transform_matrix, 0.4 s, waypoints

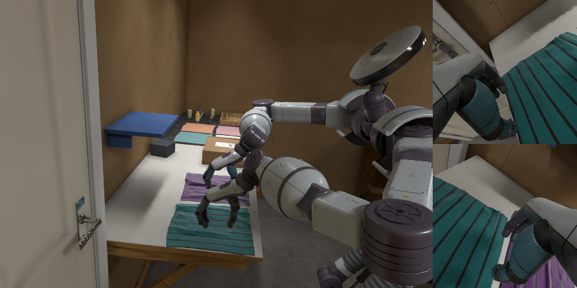R 641 -30 942, 0 0 -100, 100 0 0, 60, tips 21 18 153, 30 98 154, 6 98 154. L 635 216 940, 1 1 -100, -100 0 -1, 59, tips 21 -18 153, 30 -98 154, 6 -98 154. Base. Camera 620 1102 1509, 4 -95 -32, -100 -7 7
right matrix: 0.002 1.000 -0.005 0.641 1.000 -0.002 0.000 -0.030 0.000 -0.005 -1.000 0.942; gripper: 0.060; thumb: 0.021 0.018 0.153; index: 0.030 0.098 0.154; middle: 0.006 0.098 0.154
left matrix: 0.005 -1.000 0.006 0.635 -1.000 -0.005 0.006 0.216 -0.006 -0.006 -1.000 0.940; gripper: 0.059; thumb: 0.021 -0.018 0.153; index: 0.030 -0.098 0.154; middle: 0.006 -0.098 0.154
base: 0.000 0.000 0.000

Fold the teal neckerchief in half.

right matrix: -0.010 1.000 0.002 0.654 1.000 0.010 -0.001 -0.027 -0.001 0.002 -1.000 0.904; middle: 0.006 0.099 0.155
left matrix: 0.022 -1.000 0.003 0.647 -1.000 -0.022 0.006 0.213 -0.006 -0.003 -1.000 0.902; gripper: 0.060; thumb: 0.021 -0.017 0.153
